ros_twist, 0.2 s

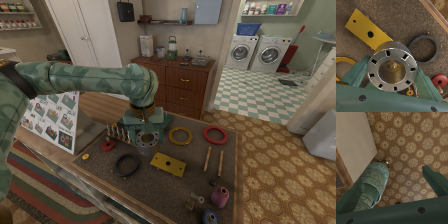R 402 -363 232, -1 0 -100, 0 -100 0, 110. L 431 215 132, 0 -1 -100, -47 88 -1, 79. Base. Camera 198 36 469, 73 33 -60, 41 -91 0

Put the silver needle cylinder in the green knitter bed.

right_twist: {linear: {x: 0.000, y: 0.000, z: 0.000}, angular: {x: 0.00, y: 0.00, z: 0.00}}
right_gripper: {position: 0.110}
left_twist: {linear: {x: 0.170, y: 0.164, z: 0.025}, angular: {x: 0.00, y: -0.01, z: -0.09}}
left_gripper: {position: 0.069}
cmd_vel: {linear: {x: 0.000, y: 0.000}, angular: {z: 0.00}}
